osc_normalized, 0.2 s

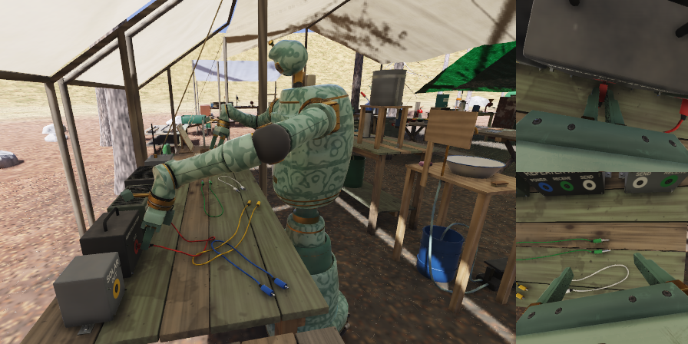R 395 -324 182, 37 11 -92, 24 -97 -2, 110. L 617 339 54, 40 -1 -92, -1 -100 1, 12. Base. Camera 428 1017 447, -19 -94 -29, -98 20 -1

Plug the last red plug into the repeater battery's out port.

[0.000, 0.000, 0.000, 0.000, 0.000, 0.000, -1.00, 0.026, 0.001, -0.004, -0.001, 0.006, -0.001, 0.99, 0.000, 0.000, 0.000]
